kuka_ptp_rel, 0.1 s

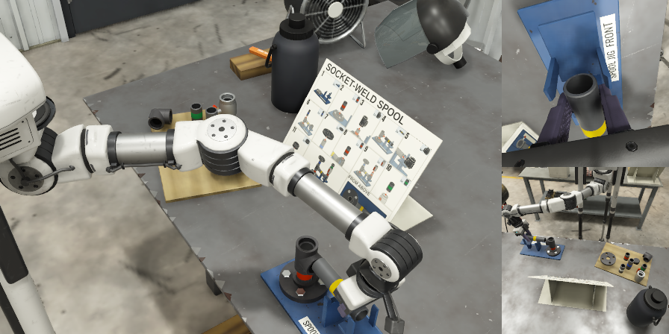R joints 34 96 102 54 82 101 14, 582 -520 123, 6 30 -95, -98 19 0, 33. Torso joints 616. Base. Camera 13 -904 1045, 48 58 -66, 76 -65 -1

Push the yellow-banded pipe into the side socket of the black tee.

PTP_REL {A1 0.00, A2 -0.09, A3 0.04, A4 -0.05, A5 0.05, A6 -0.09, A7 0.05}
GRIP(0.0)
